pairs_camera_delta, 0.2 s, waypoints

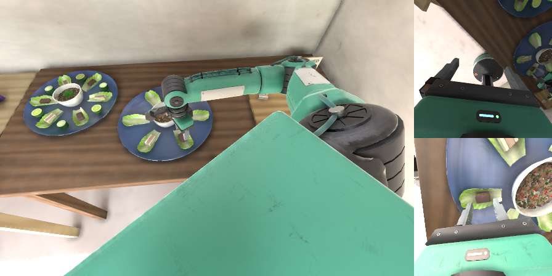R -94 -24 711, -1 53 85, -57 -70 43, 48. L -513 -36 366, 0 53 85, 76 -55 34, 110. Head -40 58. Camera 643, 0 -53 -85

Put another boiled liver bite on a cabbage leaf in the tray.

R: position x=+31 y=-33 z=-23 rotation rx=+0.0 ry=+0.3 rz=+0.4 grip=+3 | L: position x=+0 y=+0 z=+0
